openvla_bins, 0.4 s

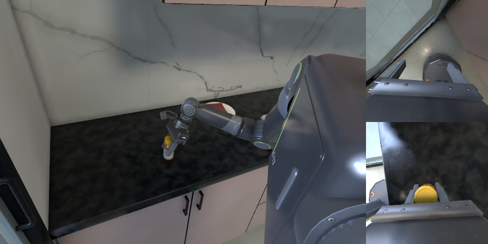R -67 113 915, -46 80 38, -36 -56 75, 42. L -224 536 529, -8 82 57, 34 -52 79, 110. Camera 1512, 8 -82 -57

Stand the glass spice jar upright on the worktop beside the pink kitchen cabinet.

128 128 127 128 128 128 73 128 128 128 128 128 128 255
